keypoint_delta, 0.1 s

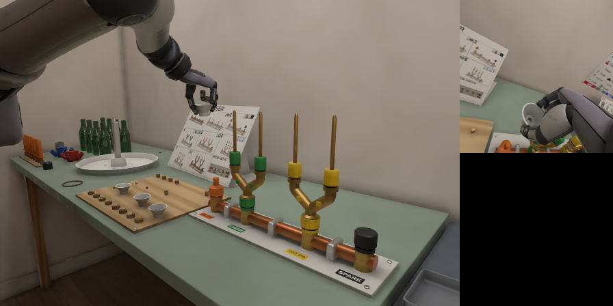R -64 47 778, 3 94 35, 95 -14 28, 17, tips 13 18 104, 13 58 104, 5 38 53, -9 36 47. Base. Camera 318, 0 20 98, 100 1 0

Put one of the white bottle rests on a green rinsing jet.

R544479471523498504496502491t501510498i501492499m500500500r500500500 B500500500
